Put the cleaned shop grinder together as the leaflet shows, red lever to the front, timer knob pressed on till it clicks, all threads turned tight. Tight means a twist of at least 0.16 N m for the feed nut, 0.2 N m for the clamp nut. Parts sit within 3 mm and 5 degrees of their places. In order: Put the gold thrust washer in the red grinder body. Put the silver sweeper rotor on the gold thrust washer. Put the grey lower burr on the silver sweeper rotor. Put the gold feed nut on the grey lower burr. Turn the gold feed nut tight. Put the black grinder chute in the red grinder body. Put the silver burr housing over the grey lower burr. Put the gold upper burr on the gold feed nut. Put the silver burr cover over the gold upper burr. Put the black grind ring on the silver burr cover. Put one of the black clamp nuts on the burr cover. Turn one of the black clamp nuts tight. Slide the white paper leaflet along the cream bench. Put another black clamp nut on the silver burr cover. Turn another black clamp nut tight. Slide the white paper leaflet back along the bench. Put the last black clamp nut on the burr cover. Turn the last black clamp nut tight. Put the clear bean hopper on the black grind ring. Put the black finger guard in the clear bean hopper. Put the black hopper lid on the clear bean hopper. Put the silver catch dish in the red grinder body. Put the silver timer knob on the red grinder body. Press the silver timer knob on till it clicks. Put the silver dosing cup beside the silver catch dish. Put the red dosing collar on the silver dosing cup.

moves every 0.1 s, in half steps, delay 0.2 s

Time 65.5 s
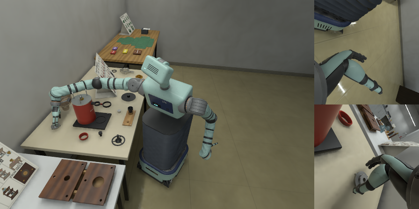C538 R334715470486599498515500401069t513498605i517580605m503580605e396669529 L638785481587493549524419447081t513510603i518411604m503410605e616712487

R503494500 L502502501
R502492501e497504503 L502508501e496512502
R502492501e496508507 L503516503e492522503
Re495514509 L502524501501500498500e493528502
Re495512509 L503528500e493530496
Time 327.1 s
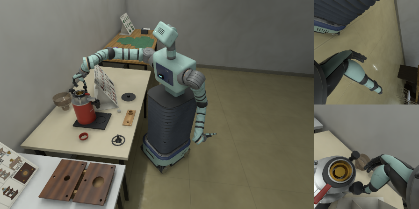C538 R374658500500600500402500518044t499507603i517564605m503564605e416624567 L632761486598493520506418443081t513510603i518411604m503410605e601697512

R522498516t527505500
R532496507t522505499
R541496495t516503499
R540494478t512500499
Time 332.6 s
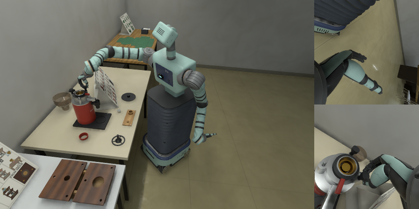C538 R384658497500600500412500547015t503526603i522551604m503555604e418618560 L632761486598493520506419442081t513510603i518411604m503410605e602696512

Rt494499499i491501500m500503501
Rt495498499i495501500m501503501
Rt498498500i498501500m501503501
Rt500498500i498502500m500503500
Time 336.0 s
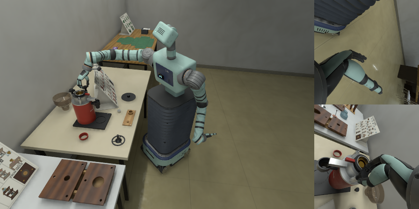C538 R384658497500600500434500425019t513522605i518554606m503554605e416633584 L632761486598493520506419442081t513510603i518411604m503410605e601696512

R501496503500506500500t505537481i502473487m501487494
R501496503500536500500t505538480i502472487m501487494
R502496501500568500500t505536483i500474488
R502496501500582500500t506533485i499476490m500488495
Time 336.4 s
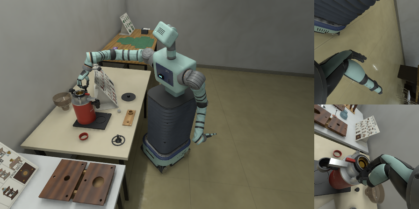C538 R384658497501600500429500429018t512523604i517554606m503554605e416632583 L632761486598493520506419442081t513510603i518411604m503410605e601696512

R501496503502586501500t509531487i498479491
R501496503502586501500t512528489i497483493m500488496
R501496503500584500500t515524491i496485494m500489496
R501496503500586500500t518521493i495488495m500491496
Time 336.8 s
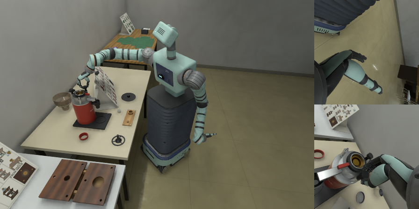C538 R384658497500600500401500484015t503525603i522550605m503555605e416626573 L632761486598493520506419442081t513510603i518411604m503410605e601696512

R502496505502580501500t520518494i495491496m500491496
R501494507502550501500t519516496m500489496
Rt518517495
Rt512523491i497487495m501485494
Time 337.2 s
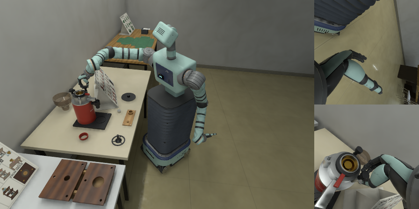C538 R384658496500600500409500541016t506525604i520550605m503557606e418619561 L632761486598493520506419442081t513510603i518411604m503410605e602696512

R506494511498502499500t502522490i498485493m501484493
Rt494517491m501488495
Rt493503499i499494497m501495498
Rt492486505i500507501m501504500
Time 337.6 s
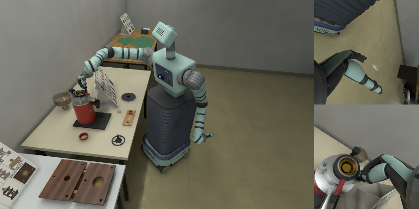C538 R382658496499600500410499544000t523541599i518546604m503553605e418618560 L632761486598493520506419442081t513510603i518411604m503410605e602696512

Rt491475506i500516502m501510500
Rt490471506i500517501m500510500
Rt488468505i500514500
R509500504t487471502i500505500m500503500
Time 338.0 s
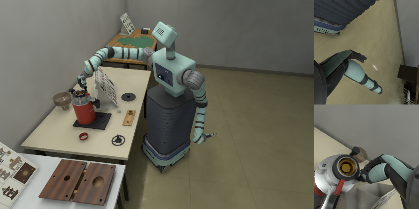C538 R383657497499600500411499545009t525536600i518556605m504559605e418618561 L632761486598493520506419442081t513510603i518411604m503410605e602696512

Rt485471501
Rt493495500
Rt499507500i500499500
Rt502511501
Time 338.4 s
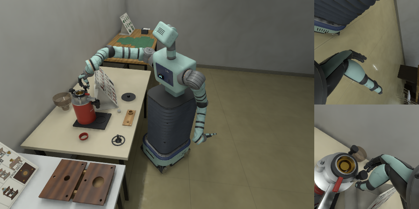C538 R384657498499600500411500545048t511504604i518564605m504564605e418618561 L633761486598493520506418442081t513510603i518411604m503410605e602696512

hold
Rt502504500
hold
hold
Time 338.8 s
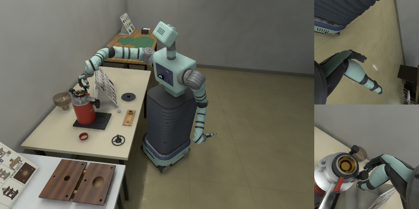C538 R384658497500600500410500544038t512514605i518564605m504564605e418618561 L632761486598493520506419442081t513510603i518411604m503410605e601696512

hold
R502498501500494500500
R502498501500464500500
R504496502500432500500
R503496503500418500500
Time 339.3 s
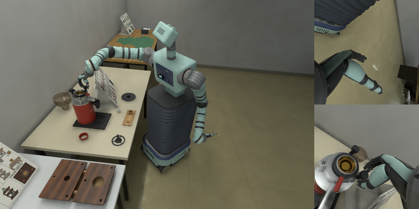C538 R384658497500600500408500539036t513515604i518564605m504564605e417620563 L632761486598493520506419442081t513510603i518411604m503410605e601696512

R501498503498416499500
R501498503498416499500
R501496503500414500500e500540552
R502496501500414500500
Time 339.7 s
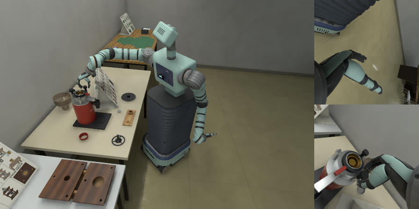C538 R384658497500600500402500478036t513515604i518564605m504564605e416629577 L632761486598493520506419442081t513510603i518411604m503410605e601696512

R502498501498422499500
R501496503497452501500
R502496501
R503496499498498499500
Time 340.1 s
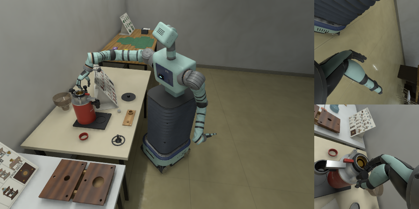C538 R384658497500600501431500427036t513515604i518564605m504564605e416635584 L632761486598493520506419442081t513510603i518411604m503410605e601697513

hold
hold
Rt500502500i500497500m500497500
Rt500508500i500492500m500492500
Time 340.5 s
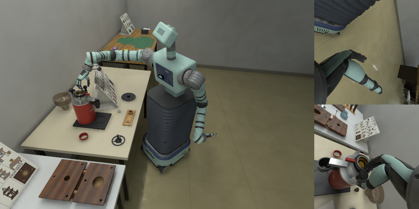C538 R384658497500600500434500425036t513515604i518564605m504564605e416635584 L632761486598493520506419442081t513510603i518411604m503410605e601697513

Rt500511500i500488500m500488500
Rt500511500i500489500m500489500
Rt500508498i500495499m500498499
Rt502521492i499488495m500496497
Rt504534483i499480490m500491494
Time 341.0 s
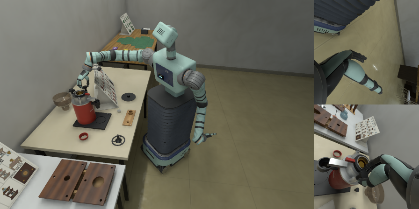C538 R384658497500600500434500425021t513521605i518555606m504554606e416635584 L632761486598493520506419442081t513510603i518411604m503410605e601697513

Rt505536482i499478490m500490495
Rt504536482i499476489m501488495
hold
R500496500500506500500
R502496501501542498500
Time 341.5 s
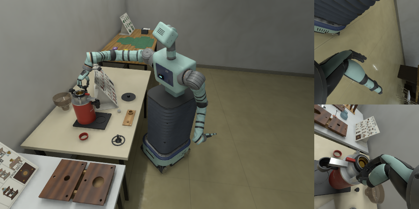C538 R384658497500600500434500425018t513524604i518554605m503554604e416635584 L632761486598493520506419442081t513510603i518411604m503410605e601697513

R502496501503578499500
R500496500502594501500
R499496502501598503500t510535482m500485494
R498496506500600500500t515535482i498480491
